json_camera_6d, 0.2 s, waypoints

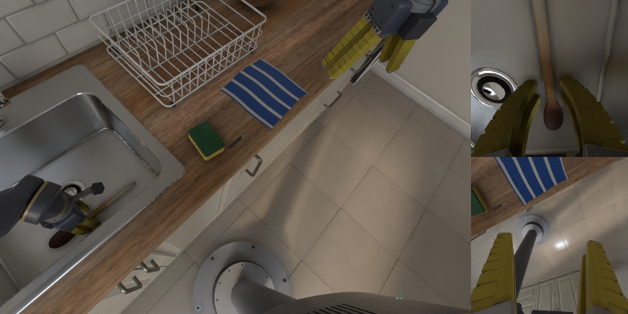R 253 -183 485, -11 41 91, 96 -18 20, 110. L -445 184 698, -11 41 91, 70 68 -22, 36. Camera 1495, 11 -41 -91
{"right": {"position": [0.253, -0.183, 0.485], "rotation": [-0.245, -0.894, 0.374, 0.963, -0.180, 0.202], "gripper": 0.110}, "left": {"position": [-0.445, 0.184, 0.698], "rotation": [0.705, -0.610, 0.361, 0.700, 0.679, -0.219], "gripper": 0.036}}

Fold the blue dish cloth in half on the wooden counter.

{"right": {"position": [0.248, -0.188, 0.497], "rotation": [-0.200, -0.897, 0.395, 0.973, -0.134, 0.188], "gripper": 0.106}, "left": {"position": [-0.443, 0.178, 0.684], "rotation": [0.705, -0.610, 0.361, 0.700, 0.679, -0.219], "gripper": 0.036}}
